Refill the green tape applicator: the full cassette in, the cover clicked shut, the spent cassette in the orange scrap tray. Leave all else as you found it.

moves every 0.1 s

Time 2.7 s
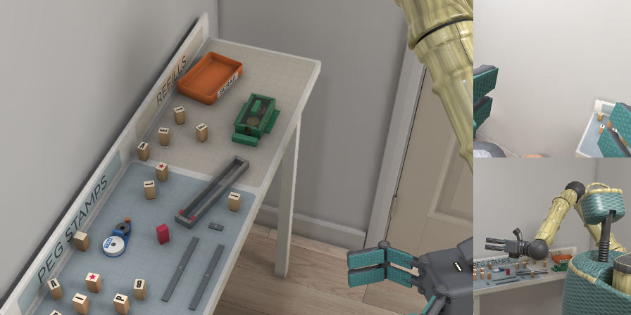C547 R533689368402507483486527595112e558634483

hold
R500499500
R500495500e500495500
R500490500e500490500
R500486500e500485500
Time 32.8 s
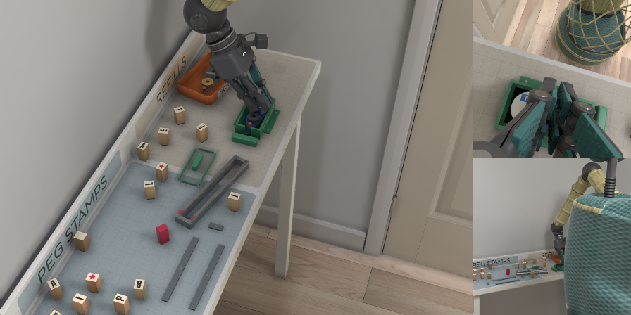C547 R507758539548586483467500406004e549610535

R500508499
R500508499
R499507499
hold
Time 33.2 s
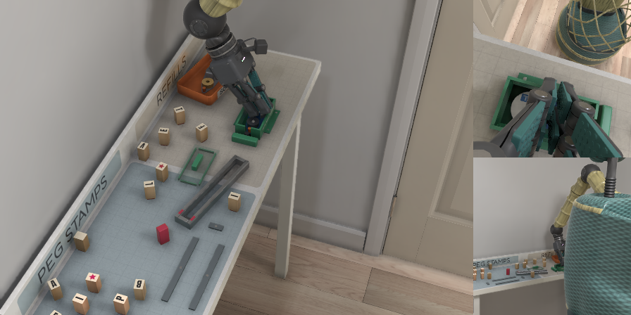C547 R507760539548586483467500406004e547612535

R500502500
hold
hold
R501502500500500500514
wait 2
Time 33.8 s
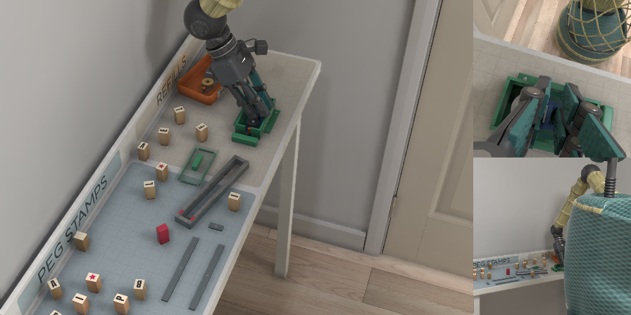C547 R507761539548586483467500406020e547612535

hold
hold
hold
R500495499
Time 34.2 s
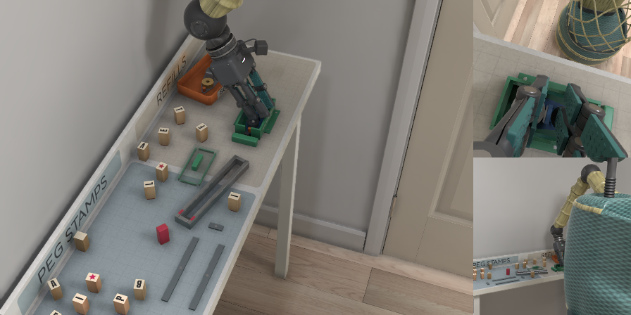C547 R507761539548586483467500406020e547612535

R499488499
R498479496501500503500e510481499
R497473491503500506540e515471496
R495476485504500511540e515466491
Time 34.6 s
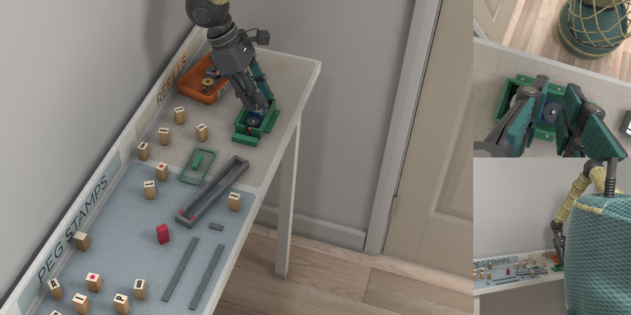C547 R506752536542590485467500406025e551604534

R492484480505500515540e513467486
R486493479506500516534e508474482
R481498480506500516500
R479500480506500517500
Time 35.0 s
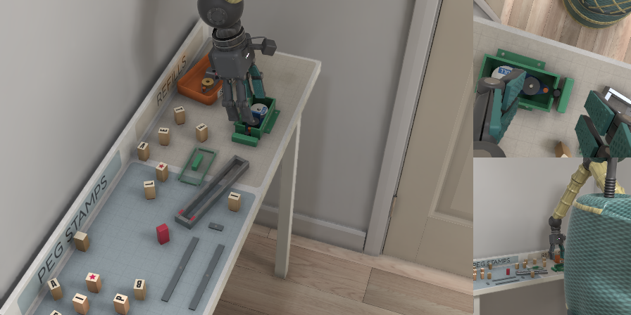C547 R499749528519598494467500406068e555593527

R479501480506500517500
R479500480506500517500
R479499480506500517500
R479499480506500517500
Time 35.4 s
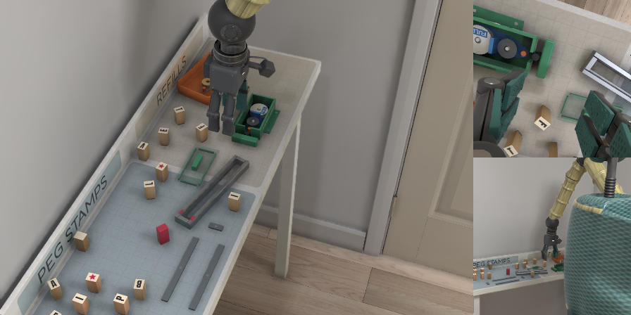C547 R490749519494600503467500406068e553587514

R479498480506500517500
R479497480506500517500
R480497479506500517500
R484500480506500516500
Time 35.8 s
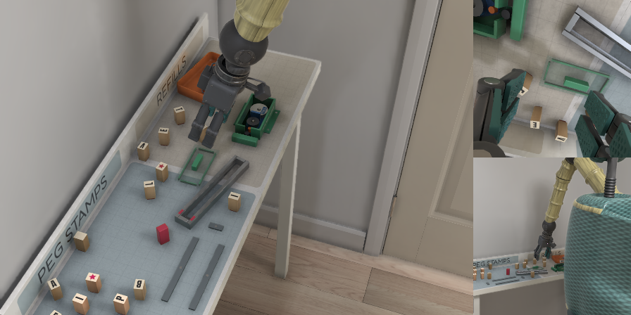C547 R482749511472595510467500406068e548584493

R488503481505500514500
R492508483504500511500
R494512486503500508500
R496512492502500505500
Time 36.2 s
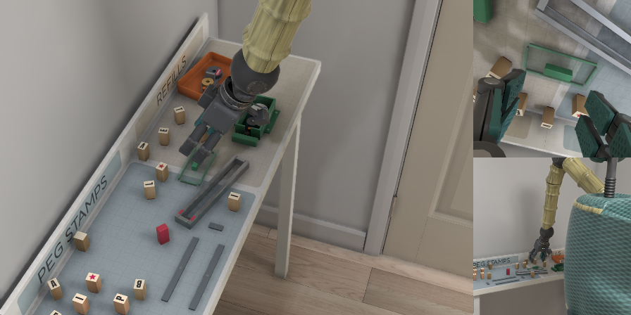C547 R478752503455588516467500406068e543589472

R498509497
hold
hold
hold
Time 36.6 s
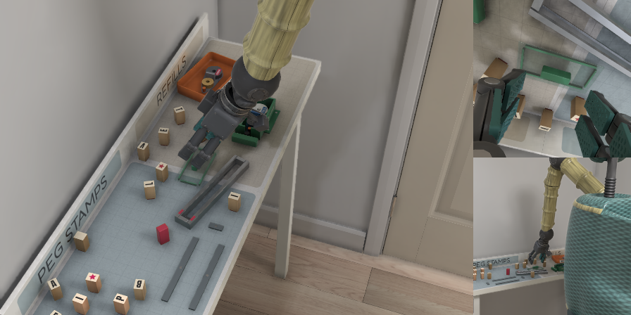C547 R477754503454587516467500406068e541591470

R500500499
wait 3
R500500500
hold
hold
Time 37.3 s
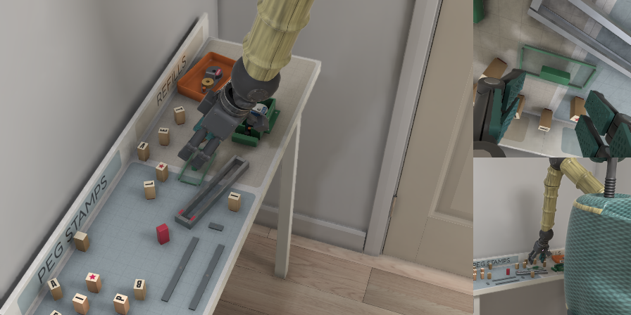C547 R477754503454587516467500406068e541592470

hold
R498504501500500500485
R496510502
R494515504
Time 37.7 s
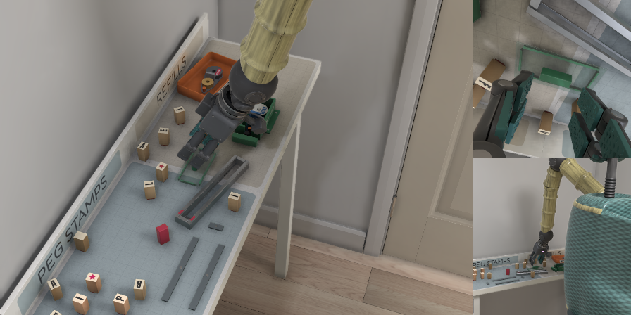C547 R476757504454587516467500406053e539593470

R493517504
R493514503501499501500
R496509501
R498503500
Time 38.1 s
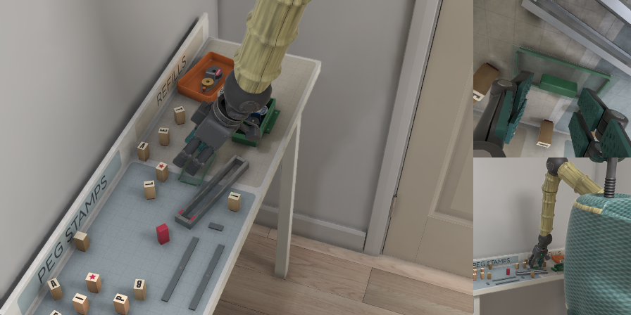C547 R473762505453587516468501405053e536599471

R500501500
R501500500500500500460
R500500500500500500460
R500500499500500500460
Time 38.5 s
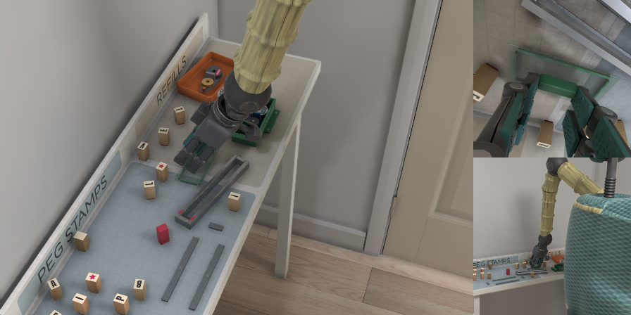C547 R473763505453587516468500405038e536600471

R501500500500500500462
hold
R500500500
hold
hold
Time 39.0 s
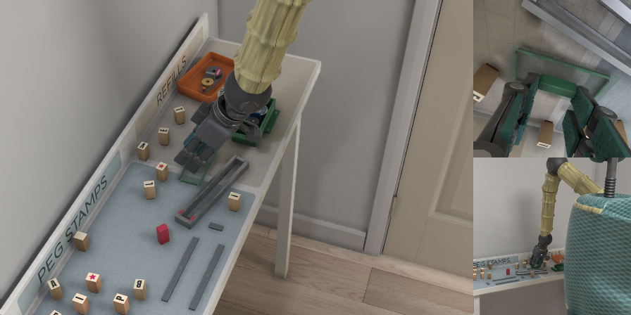C547 R473763505453587516468501405038e536600471

R500495500
R500488500
R501477500
R504469503
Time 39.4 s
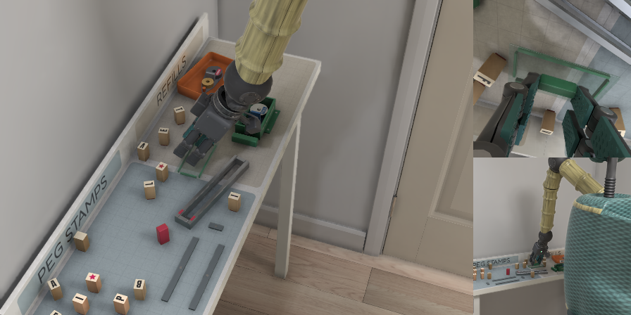C547 R474756505453587516468501405038e538595471

R514470514499500501500
R523477526499500502500
R530487534500500503500e513484529
R532495538500501504500e509491529
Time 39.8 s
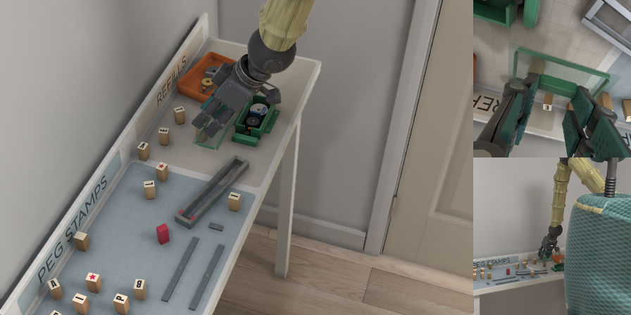C547 R484747517450585516468499405038e546585481

R533499538500501504500e508496534
R533500537500500503500e509497536
R531501535500500503500e509498535
R527503531
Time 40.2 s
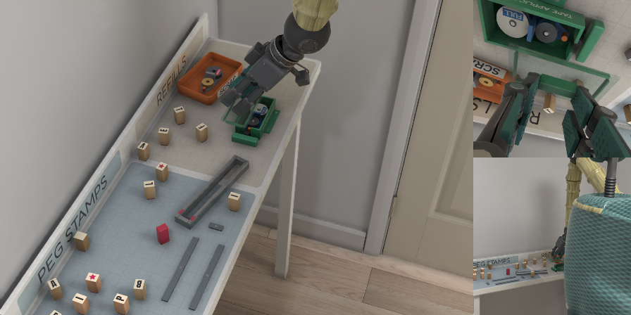C547 R498747533446583516467496406038e550583497

R521508524500501502500
R515511517
R509511509
R503508503
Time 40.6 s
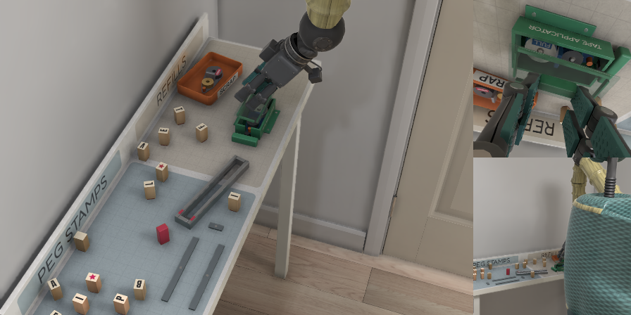C547 R504752540445582516467496406038e550587507

R501504500
hold
hold
hold
R499503499
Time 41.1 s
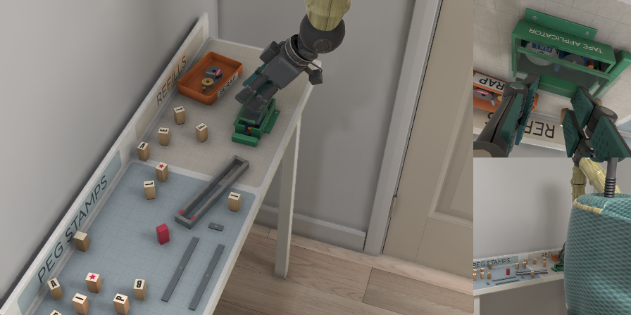C547 R504752540445582516467496406038e549588507

R499506499
R499506499
R500504500
R504503502
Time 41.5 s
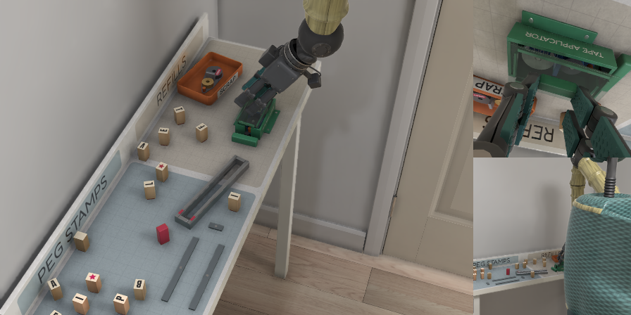C547 R503755539445582516467496406038e548590507

R507502503
R504502502500500497500
R501503501501500494500
R499505500501500493500
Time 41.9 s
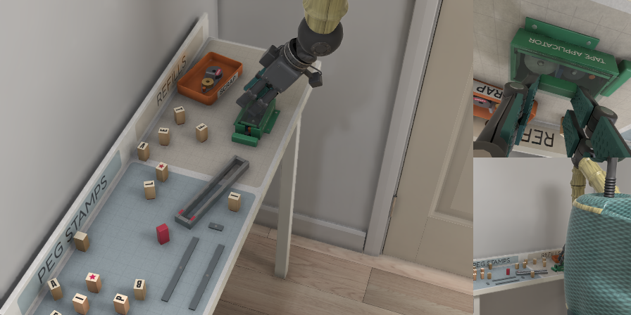C547 R504756540448584516467497406038e548590507

R497507499501500493500
R498510499
R499514499500500499500
R500515500
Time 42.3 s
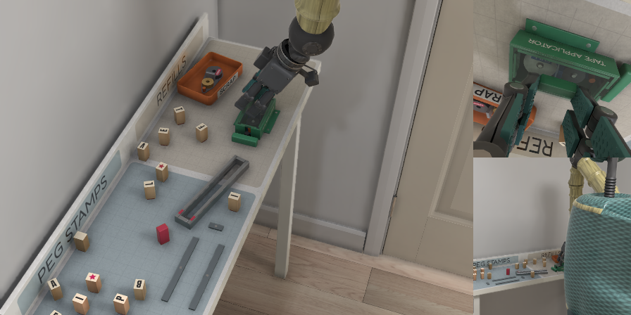C547 R504757540453587517467500406038e547590506

hold
R500511500
R500506500
R500505500
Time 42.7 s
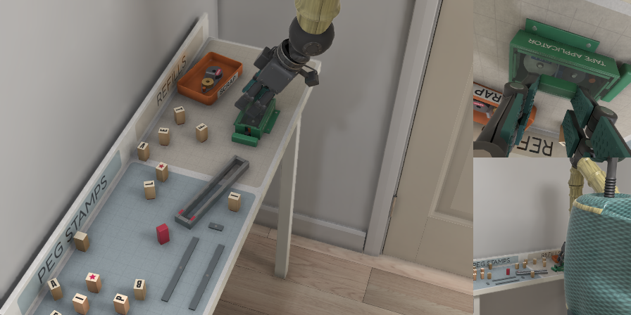C547 R504757540453587517467500406038e547590505

hold
hold
R500502500
R500499500
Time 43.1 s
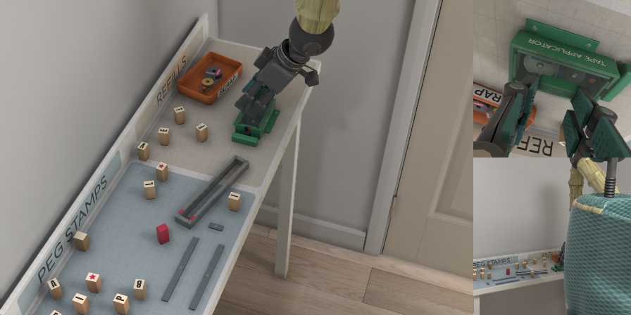C547 R504757540453587517467500406038e547590505

hold
hold
R500499500500500499517
hold
hold
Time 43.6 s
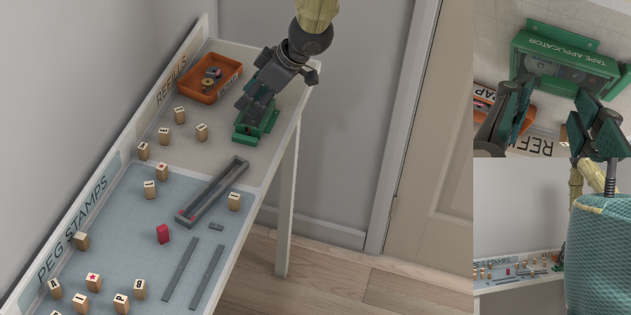C547 R504756540454587517467501406055e547590505

hold
R501497499499500500535
R502492499
R506484498500500500500
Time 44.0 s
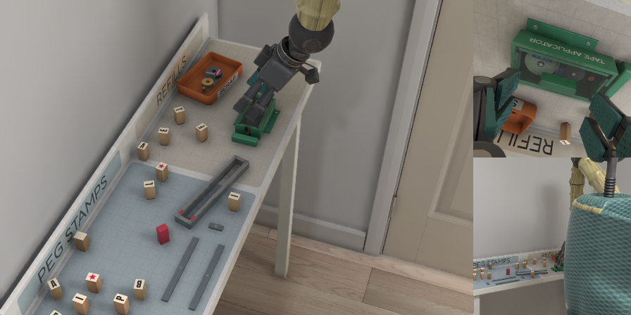C547 R504755540454587516467500406089e549588506

R511475495
R517469492
R522467491
R524472492
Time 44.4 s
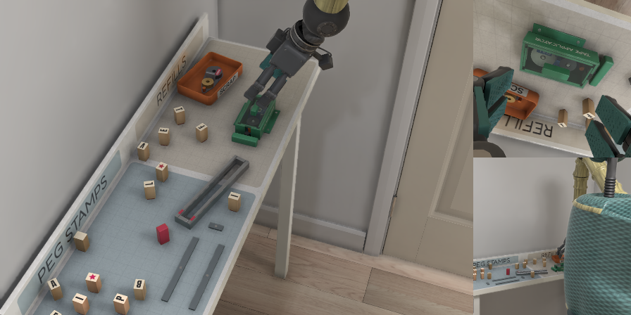C547 R511742537454587516467500406090e558576503

R521479493
R516486494
R510492496
R506496498
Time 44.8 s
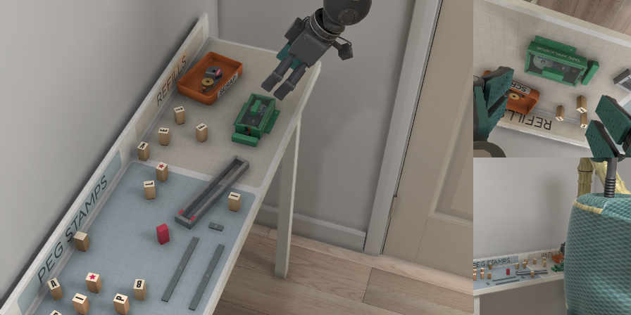C547 R518735535454587516467500406090e565569501

hold
R500500499
hold
hold
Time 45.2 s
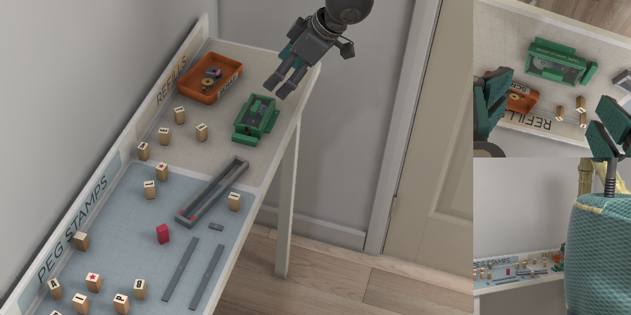C547 R519735534454587516467500406090e566568501

hold
hold
hold
hold
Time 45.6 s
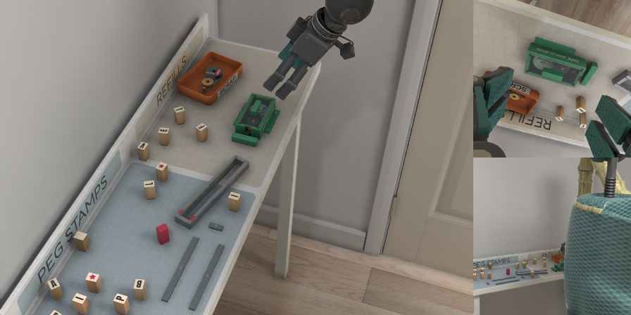C547 R519735534454587516467500406090e566568501

hold
hold
hold
hold
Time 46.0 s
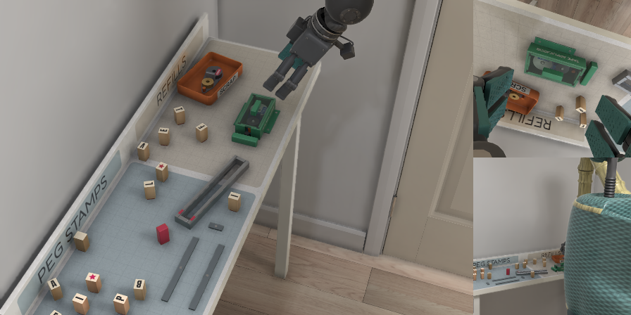C547 R519735534454587516467500406090e566568501

done
